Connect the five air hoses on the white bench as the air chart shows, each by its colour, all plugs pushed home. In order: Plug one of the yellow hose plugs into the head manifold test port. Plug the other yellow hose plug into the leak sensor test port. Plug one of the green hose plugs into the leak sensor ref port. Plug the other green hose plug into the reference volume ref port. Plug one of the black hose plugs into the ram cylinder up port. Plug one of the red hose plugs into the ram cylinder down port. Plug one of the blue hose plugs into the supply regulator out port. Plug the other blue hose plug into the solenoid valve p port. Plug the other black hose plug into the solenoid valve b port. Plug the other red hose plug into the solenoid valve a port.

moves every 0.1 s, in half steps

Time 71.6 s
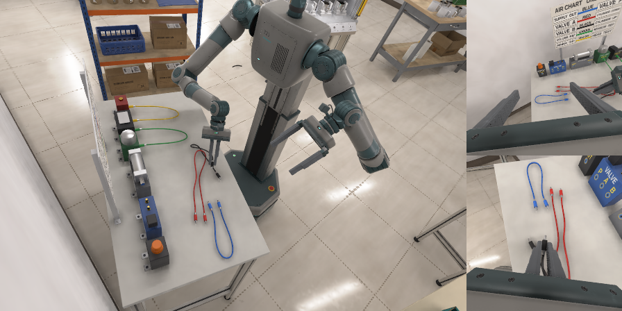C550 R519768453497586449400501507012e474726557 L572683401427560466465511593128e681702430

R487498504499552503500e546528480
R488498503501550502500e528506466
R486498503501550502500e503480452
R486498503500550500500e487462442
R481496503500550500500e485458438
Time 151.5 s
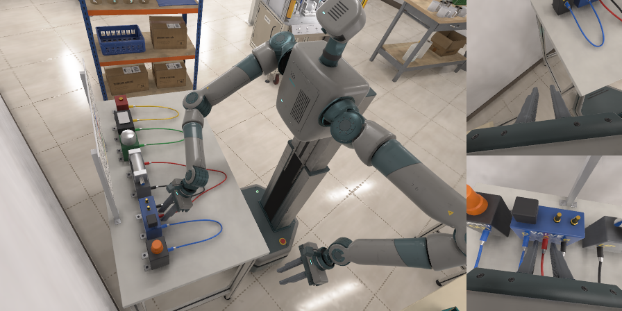C550 R470777386453586481462500593029e495704483 L585758324451587494487500599030e671634315

R502496504
R507482505
R516462510
R529436515
R543416519500500500517
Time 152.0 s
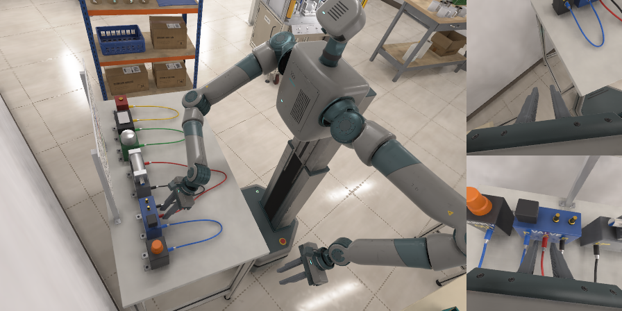C550 R471774386453586480462500592029e494702484 L585758324451587494487500599030e671634315

R560412526
R571416532500500500534
R583424537e484476503
R587430537500500500516e477454494
R586438538e472434483
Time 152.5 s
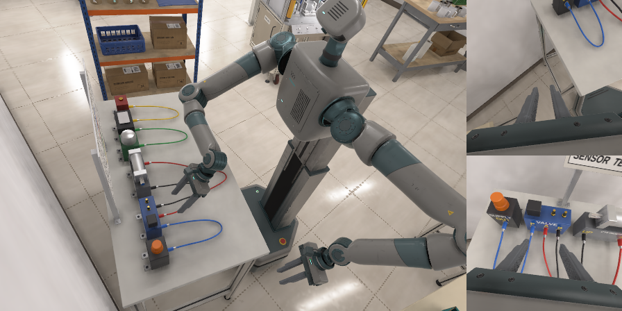C550 R484758391453586480462501592077e490697486 L585758324451587494487500599030e671634315

R580446536e471422477
R567456532e476426474
R553466527e487446478
R534478519
hold
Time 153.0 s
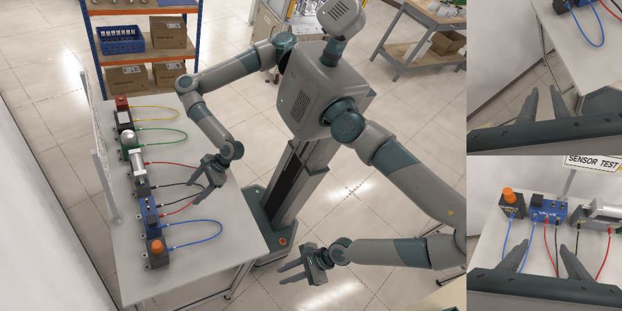C550 R498748397452586480462501592079e485685483 L585758324451587494487500599030e671634315

hold
hold
hold
hold
hold
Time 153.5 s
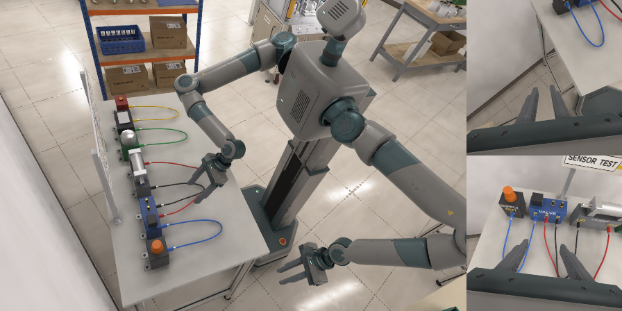C550 R499747398453586480462500592079e485685483 L585758324451587494487500599030e671634315

hold
hold
hold
hold
hold
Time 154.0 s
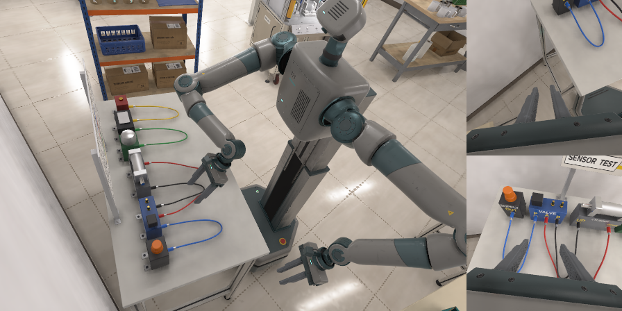C550 R499747398453586480462500592079e485685483 L585758324451587494487500599030e671634315

done
